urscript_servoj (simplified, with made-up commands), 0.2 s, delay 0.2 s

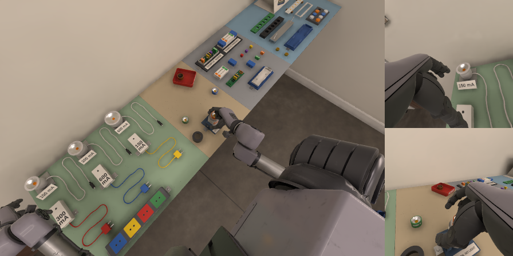R joints -42 14 133 -22 -40 79, 331 -325 135, 51 26 -82, 68 -70 20, 36, tips 15 11 124, 24 81 126, 5 43 74, -11 40 66, -27 38 59. L joints 17 18 96 2 -69 31, 588 419 157, 19 -3 -98, -88 -46 -15, 96, tips 15 12 123, 26 -105 124, 5 -106 125, -16 -106 122, -40 -102 103. Torso joints 506. Base. Camera 198 -41 793, 24 -27 -93, -74 -67 0
right: servoj([-0.7349, 0.2527, 2.3249, -0.3908, -0.6963, 1.3866])
right: rq_move(159)
right: set_thumb([0.015, 0.011, 0.124])
right: set_index([0.024, 0.081, 0.126])
right: set_middle([0.005, 0.043, 0.074])
right: set_ring([-0.011, 0.040, 0.066])
right: set_little([-0.027, 0.038, 0.059])
left: servoj([0.2897, 0.3189, 1.6746, 0.0317, -1.2087, 0.5430])
left: rq_move(0)
left: set_thumb([0.015, 0.012, 0.123])
left: set_index([0.026, -0.105, 0.124])
left: set_middle([0.005, -0.106, 0.125])
left: set_ring([-0.016, -0.106, 0.122])
left: set_little([-0.040, -0.102, 0.103])
set_torso([0.506])
set_base([0.000, 0.000, 0.0000])

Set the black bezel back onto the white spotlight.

right: servoj([-0.6808, 0.4750, 2.4187, 0.1330, -0.7788, 0.6664])
right: rq_move(160)
right: set_index([0.023, 0.081, 0.125])
right: set_middle([0.005, 0.043, 0.073])
left: servoj([0.2896, 0.3193, 1.6743, 0.0316, -1.2077, 0.5432])
